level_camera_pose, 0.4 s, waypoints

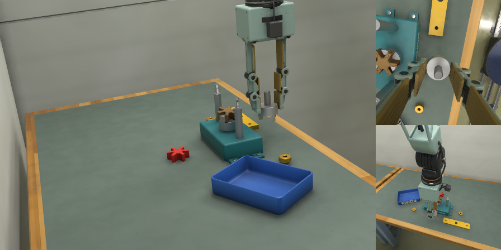R 161 411 1220, -1 100 0, 95 1 30, 49. Camera 510, -3 35 94, 100 10 0
R540603555499600500595501530049

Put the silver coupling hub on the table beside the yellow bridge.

R543615556500600500595500531066
